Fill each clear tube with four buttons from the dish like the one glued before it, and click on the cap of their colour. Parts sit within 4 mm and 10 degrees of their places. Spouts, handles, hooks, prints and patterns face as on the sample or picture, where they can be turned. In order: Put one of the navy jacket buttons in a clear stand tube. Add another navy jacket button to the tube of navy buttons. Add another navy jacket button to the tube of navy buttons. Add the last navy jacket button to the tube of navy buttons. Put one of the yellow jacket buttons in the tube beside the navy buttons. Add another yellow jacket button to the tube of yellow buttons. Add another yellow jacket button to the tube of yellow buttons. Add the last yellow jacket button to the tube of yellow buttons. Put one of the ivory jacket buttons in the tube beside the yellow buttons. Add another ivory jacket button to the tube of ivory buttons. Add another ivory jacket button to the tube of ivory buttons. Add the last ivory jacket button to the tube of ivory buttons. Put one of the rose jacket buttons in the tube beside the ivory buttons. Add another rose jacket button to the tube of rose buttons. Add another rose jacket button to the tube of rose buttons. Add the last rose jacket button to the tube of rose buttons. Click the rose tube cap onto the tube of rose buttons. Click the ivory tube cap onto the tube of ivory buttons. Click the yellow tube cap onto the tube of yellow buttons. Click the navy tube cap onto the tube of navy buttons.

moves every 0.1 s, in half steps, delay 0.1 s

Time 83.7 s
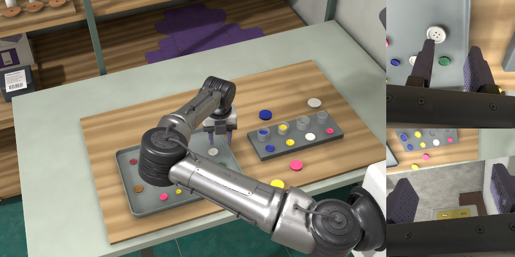C545 R583668538500600500595500532094e644655495 L501766500501600500600499504039e469701427

L492526498
L498514501
hold
hold
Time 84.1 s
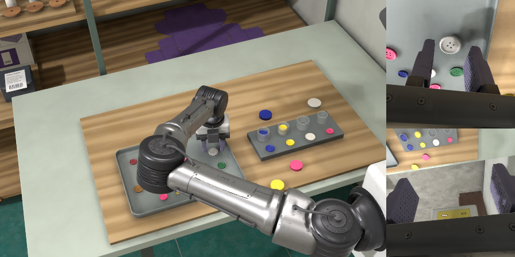C545 R583668538500600500595500532094e644655495 L498772499501600500600499502039e468704426

hold
L502510499
L502522499e502500503
L500524500e504504509
L500516500
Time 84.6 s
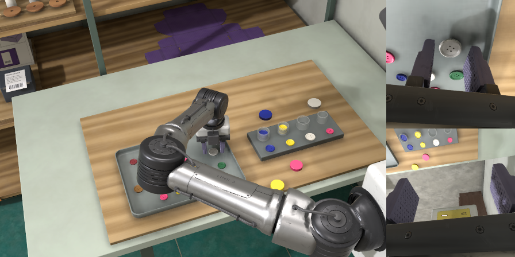C545 R583668538500600500595500532094e644656495 L498775499500600500600500503039e469704426

L500510500
hold
hold
L500500500500500500460
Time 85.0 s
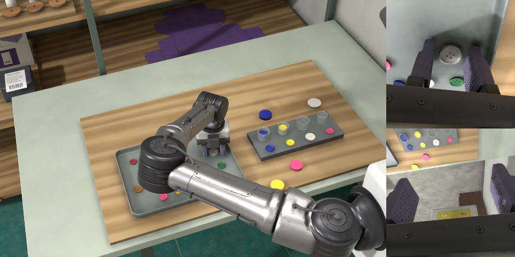C545 R583668538500600500595500532094e644655495 L498777499500600500600500503039e469705427

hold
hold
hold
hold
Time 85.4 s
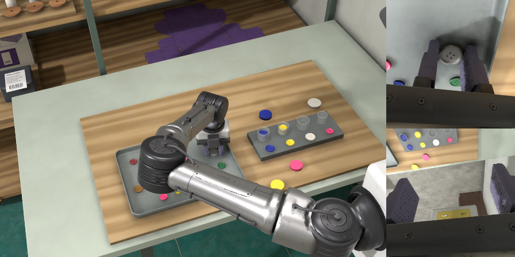C545 R583668538500600500595500532094e644655495 L498777499501600500600499503029e469705427

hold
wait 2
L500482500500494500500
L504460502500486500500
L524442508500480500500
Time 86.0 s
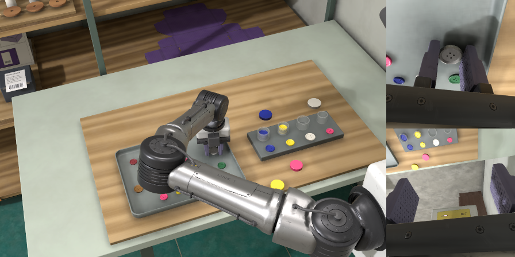C545 R583668538500600500595500532094e644655495 L498774499500600500600500506028e469705427

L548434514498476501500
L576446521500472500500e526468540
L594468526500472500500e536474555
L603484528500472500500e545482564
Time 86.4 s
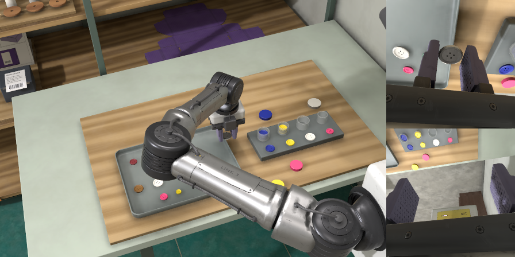C545 R583668538500600500595500532094e644655495 L510763503500600500597500525029e471699431

L605492529500472500500e547490565
L604498530500472500500e554494567
L605498531500472500500e561490567
L606498530502472499500e564492563
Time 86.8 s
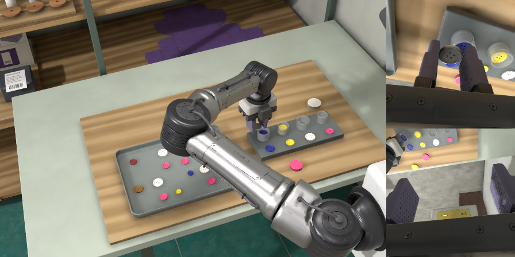C545 R583668538500600500595500532094e644655495 L533761509499600500589501545028e482696445

L605498529502472499500e566496560
L600502528500472500500e569500557
L591506526500474500500e567504551
L576510521502478499500e558504541
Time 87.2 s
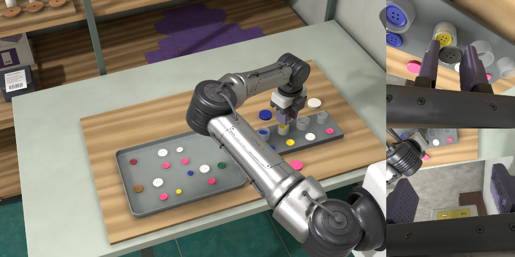C545 R583668538500600500595500532094e644655495 L555761515499600500578501562028e497695459

L558514515502484499500e546504530
L533518510e529508519
L515518504499498498500e514512510
L504514502e502512503
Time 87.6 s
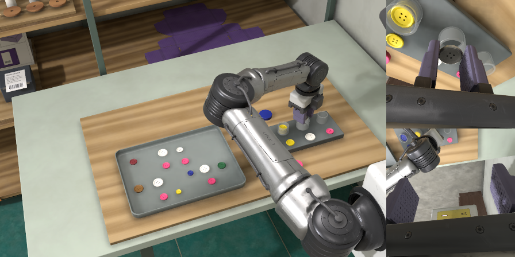C545 R583668538500600500595500532094e644655495 L566764518500600500572500570028e507696466

L500510500500500500500
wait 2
L500500500
hold
L500500500500500500511
hold
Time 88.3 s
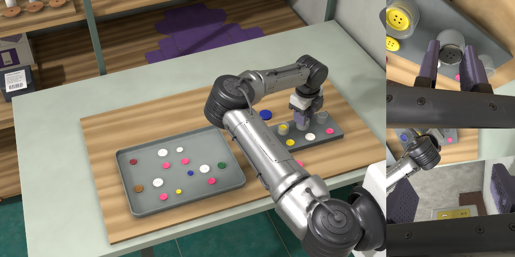C545 R583668538500600500595500532094e644655495 L566766519500600500572500570028e508698466

hold
hold
hold
hold
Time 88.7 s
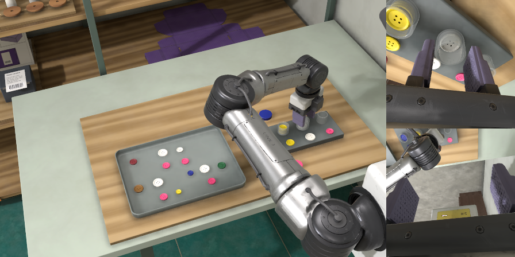C545 R583668538500600500595500532094e644655495 L566766519500600500572500570039e508698466

hold
L491488497500504500500
L479478490500508500500
L451478477500512500500
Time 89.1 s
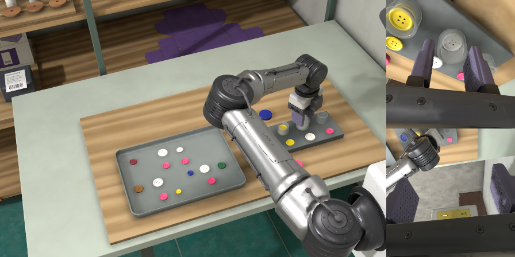C545 R583668538500600500595500532094e644655495 L565764518500600500573500568039e507697466

L427486466500514500500
L413494459500516500500e428490445
L408498455500516500500e430492441
L405500455500516500500e427500433
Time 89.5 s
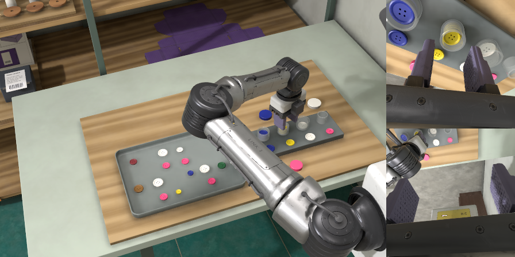C545 R583668538500600500595500532094e644655495 L549762510500600500580500560039e495695457

L406504456498516501500e434502433
L406504456498516501500
L406502456500516500500
L405502455500516500500
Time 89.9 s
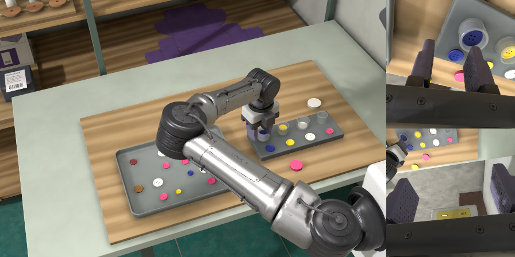C545 R583668538500600500595500532094e644655495 L529762501500600500587500550039e480695442

L405502455498516501500e451506422
L406504456498516501500e459502424
L408506458500516500500
L412512457500516500500
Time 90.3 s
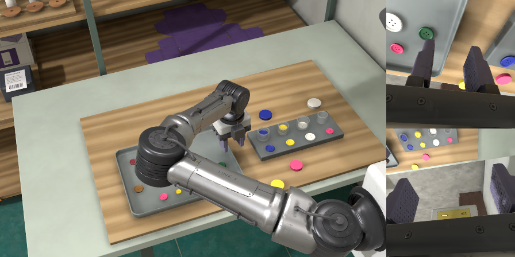C545 R583668538500600500595500532094e644655495 L511763492500600500592500540039e469697425

L420518462500516500500
L438530471500514500500
L459536482500508500500
L479532490498504501500
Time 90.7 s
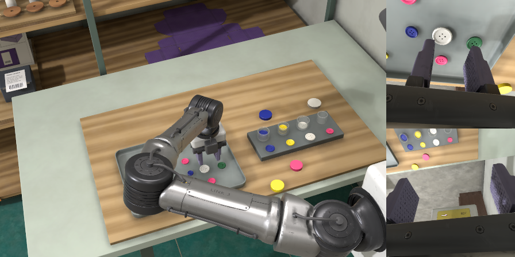C545 R583668538500600500595500532094e644656495 L492768484501600500596499528039e463701411

L493524497
L500512500
L501504502
hold
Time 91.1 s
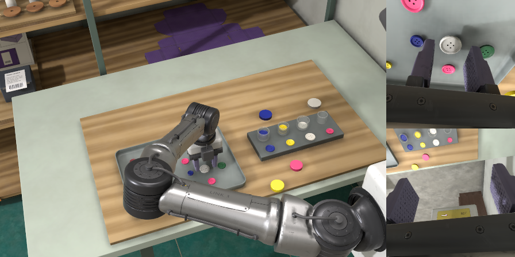C545 R583668538500600500595500532094e644656495 L491772483500600500596500527039e462704410

L500500500
L500502500
L500512500e501500504
L500522500e501500504
L500522500
L500518500
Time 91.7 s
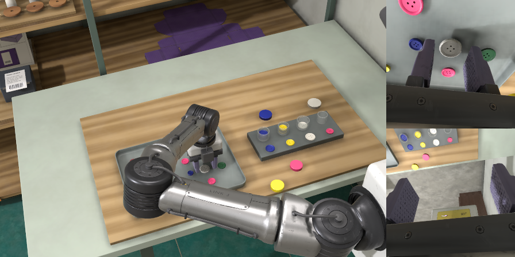C545 R583668538500600500595500532094e644655495 L491775483500600500596500527039e462704410

hold
L500504500
L500500500500500500460
hold
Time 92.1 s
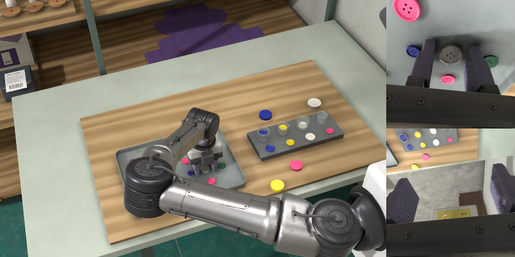C545 R583668538500600500595500532094e644655495 L491777483500600500596500527039e462705411

hold
hold
hold
hold
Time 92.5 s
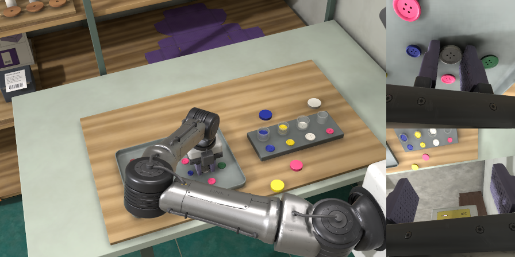C545 R583668538500600500595500532094e644655495 L491777483500600500596500527028e463705411

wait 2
L500482500500496500500
L504462502500490500500
L524442511500482500500
L546434522500478500500
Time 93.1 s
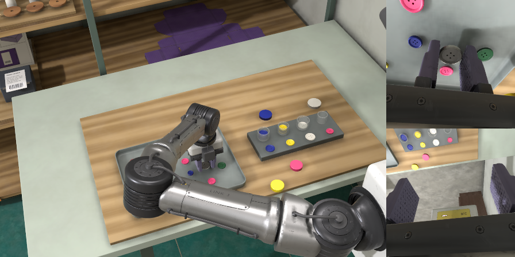C545 R583668538500600500595500532094e644655495 L492772483500600500595500532028e462703410

L572448536500476500500e520466549
L588468543500476500500e531472573
L597484546500478500500e537478578
L600494546502476499500
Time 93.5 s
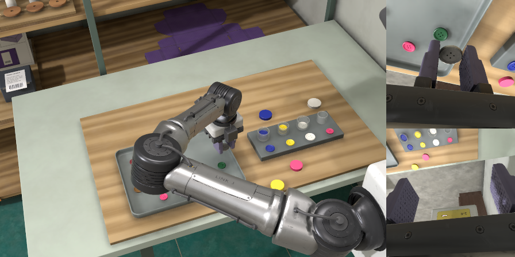C545 R583668538500600500595500532094e644655495 L508762491500600500587500549028e467697420

L599498545500476500500
L597498546500476500500
L599498548502476499500e560490580
L599498548502476499500e565488577
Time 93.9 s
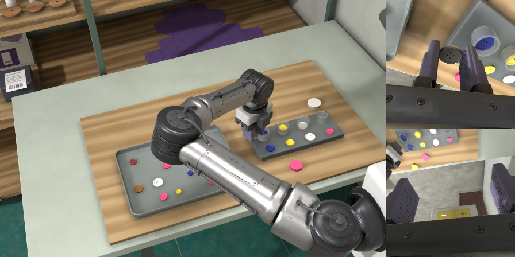C545 R583668538500600500595500532094e644656495 L529761501500600500577500564028e477695438

L597498546500478500500
L596500544500478500500
L594502544502476499500
L588506543502476499500e572502555
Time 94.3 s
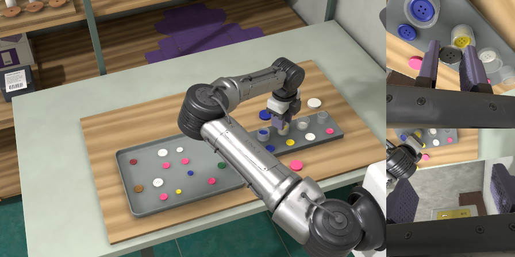C545 R583668538500600500595500532094e644655495 L551761511500600500565500576028e492694455

L573510534500482500500
L554514524500488500500
L532518515
L514518507502498499500
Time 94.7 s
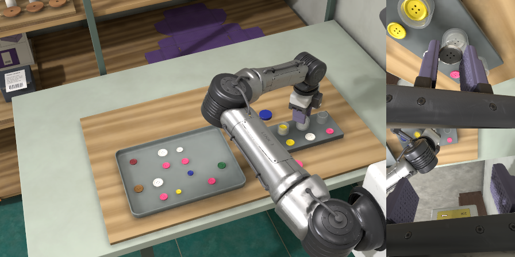C545 R583668538500600500595500532094e644655495 L565763518500600500555500584028e506695465

L504514502
L500510500
hold
hold
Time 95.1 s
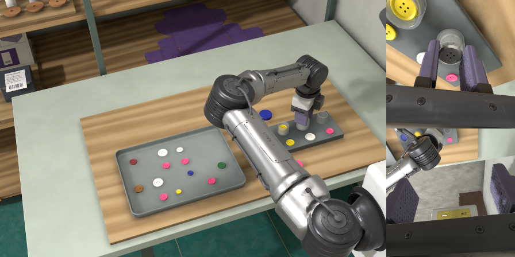C545 R583668538500600500595500532094e644655495 L566766519500600500554500584028e508697466

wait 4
L499500498500500500511
hold
hold
hold
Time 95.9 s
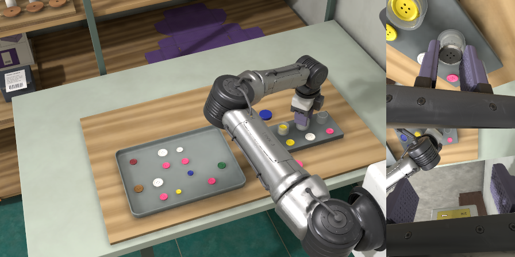C545 R583668538500600500595500532094e644655495 L566766518500600500554500584028e507697466

hold
hold
hold
hold
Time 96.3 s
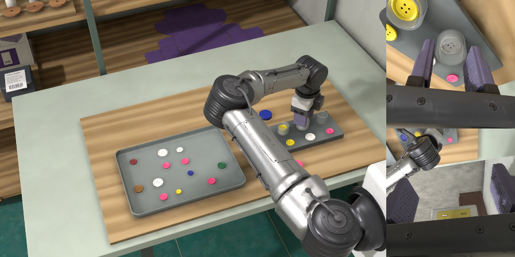C545 R583668538500600500595500532094e644655495 L566766518500600500554500584039e507697466

L490488499
L476476497
L447478492
L419486486500502500500e447486463
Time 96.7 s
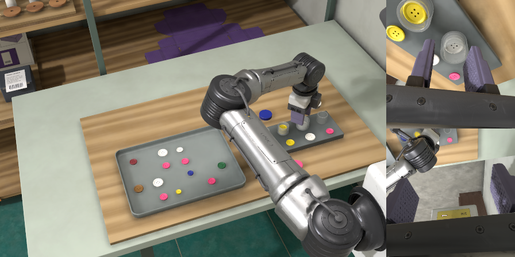C545 R583668538500600500595500532094e644655495 L562763518500600500554500584039e505696465

L402494483
L397498482500502500500
L397502482498504501500
L397502482
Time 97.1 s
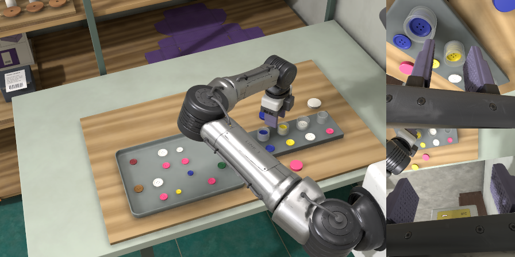C545 R583668538500600500595500532094e644655495 L541762514500600500556499583039e492695455

L397502482500502500500e448504446
L397502482500502500500e452502445
L395502483e458502447
L395502483500502500500
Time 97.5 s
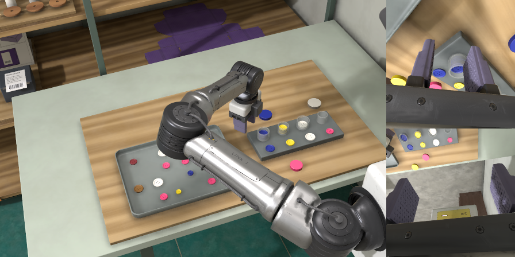C545 R583668538500600500595500532094e644655495 L519762510500600500557500582039e480696443

L397502482500502500500
L397502482498502501500
L395502483e474504457
L396502485500502500500
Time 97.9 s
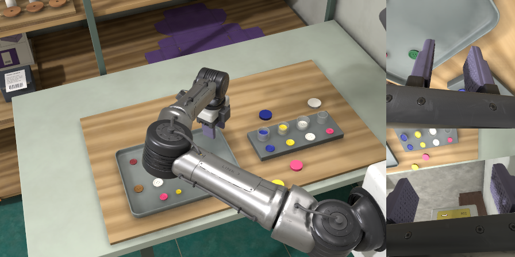C545 R583668538500600500595500532094e644656495 L496763506500600500559500581039e472698432

L398504484
L399506481501502502500
L402510483501504502500
L411518485e491510487
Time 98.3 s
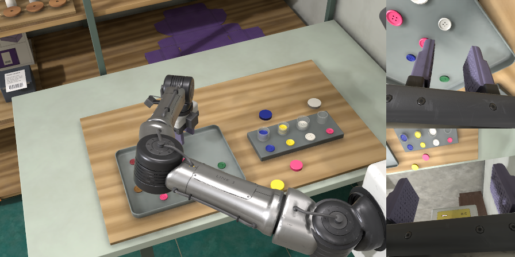C545 R583668538500600500595500532094e644655495 L473764502500600500560500580039e467701423

L430528489
L452534493
L476532497
L494524499500502500500
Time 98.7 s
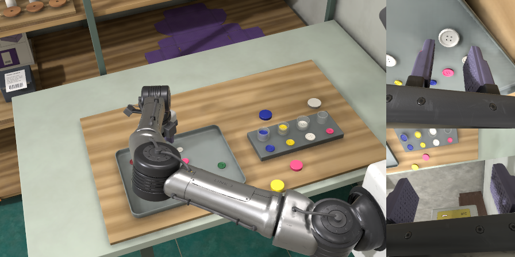C545 R583668538500600500595500532094e644655495 L460770500500600500561500580039e466704421

L500514500
hold
hold
hold
L500512500
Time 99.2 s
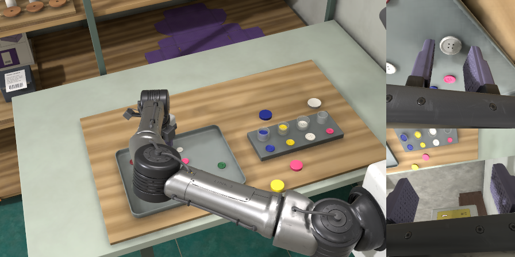C545 R583668538500600500595500532094e644655495 L460772500500600500561500579039e466705421

L500522500
L502524499
L503518501
hold
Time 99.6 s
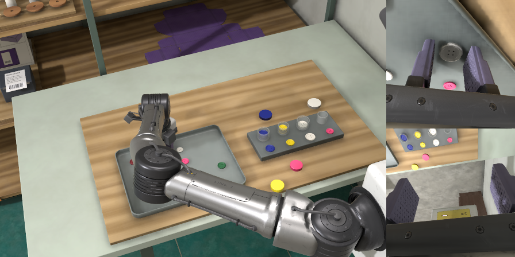C545 R583668538500600500595500532094e644655495 L460776500500600500561500579039e466707422

L500502500
L500500500500500500461
hold
L500500500
hold
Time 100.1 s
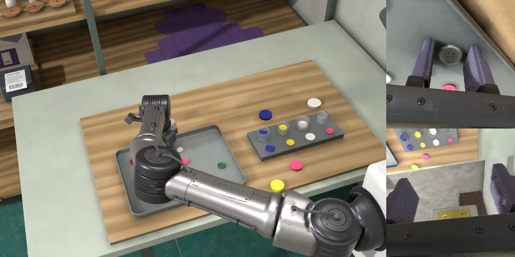C545 R583668538500600500595500532094e644655495 L460777500500600500561500579038e466708422

hold
hold
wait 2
L500482500500504500500
L506462501500508500500
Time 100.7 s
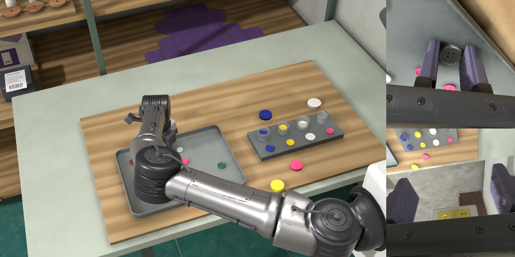C545 R583668538500600500595500532094e644655495 L460777500500600500561500579028e466708422

L525442505500512500500
L549434509500514500500e503466501
L578448513500514500500e508466512
L598468517500516500500e512478521
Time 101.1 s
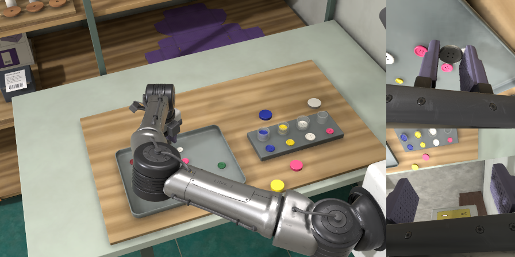C545 R583668538500600500595500532094e644655495 L463768501500600500567500575028e466703421

L606486519500516500500e517484532
L608494518499516498500
L608498518499516498500
L609498519500514500500
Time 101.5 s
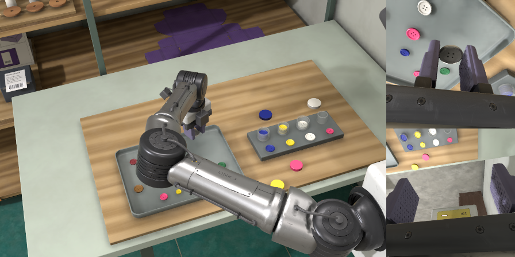C545 R583668538500600500595500532094e644655495 L484762504500600500575500566028e469699427

L609498519500514500500e531492551
L608500518500516500500e535490553
L608500518500516500500e540488553
L608498518499516498500e544494555
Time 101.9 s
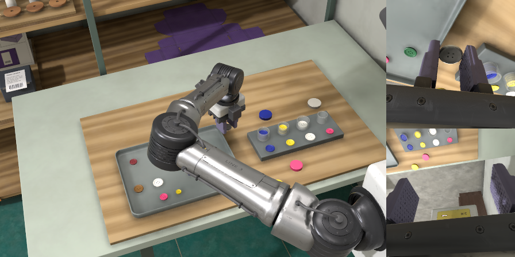C545 R583668538500600500595500532094e644655495 L511761509499600500583500556028e476697437

L608498518499516498500e546498556
L608498518502516499500e551496555
L609500519502516499500e559492557
L606498519500516500500
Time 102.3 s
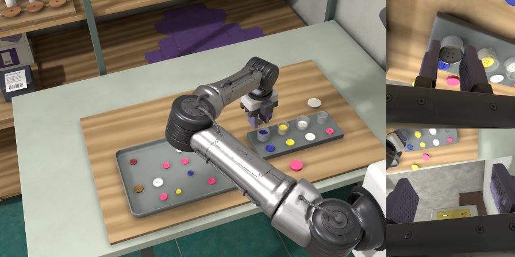C545 R583668538500600500595500532094e644655495 L532761512500600500588500547028e486696450

L603500518500516500500
L598506517500514500500
L581510514500512500500
L559516509500508500500
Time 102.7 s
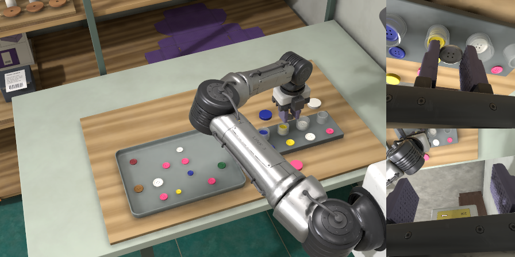C545 R583668538500600500595500532094e644655495 L557761517500600500594500535028e500696461

L535518506502504499500
L517516503
L506514501
L500510500e504500502
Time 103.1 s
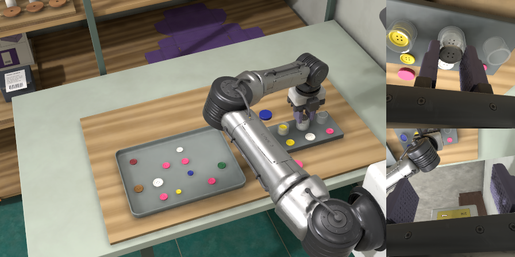C545 R583668538500600500595500532094e644655495 L566765518500600500595500531028e507699466

hold
hold
hold
L500502500
hold
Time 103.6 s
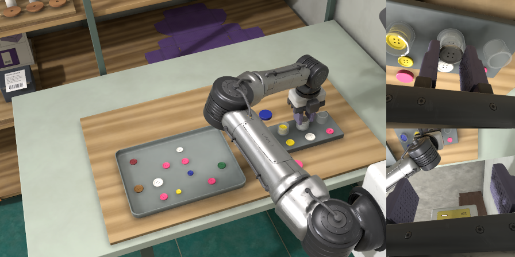C545 R583668538500600500595500532094e644655495 L566766518500600500595500531028e507699466

hold
hold
L500500500500500500511
hold
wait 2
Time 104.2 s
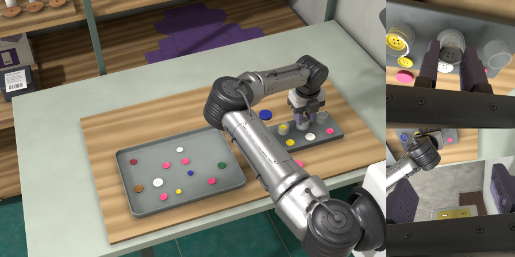C545 R583668538500600500595500532094e644655495 L566766518500600500595500531028e507699466

hold
hold
hold
hold
L491488497500498500500
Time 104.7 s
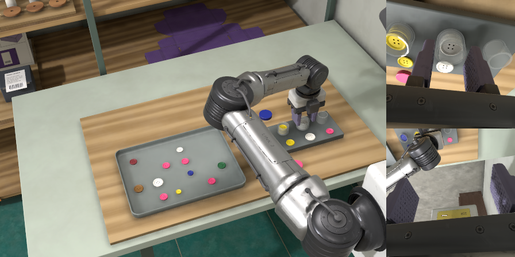C545 R583668538500600500595500532094e644655495 L566766518500600500595500531039e507699466

L477478491500496500500
L451478480500492500500
L426486468498490501500
L410492461498490501500e428490445
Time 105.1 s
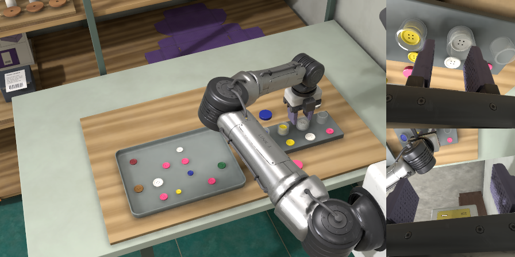C545 R583668538500600500595500532094e644655495 L561763516500600501594500534039e502697463

L404498460500490500500e429488439
L403500459500490500500
L403502459500490500500
L403502459500490500500
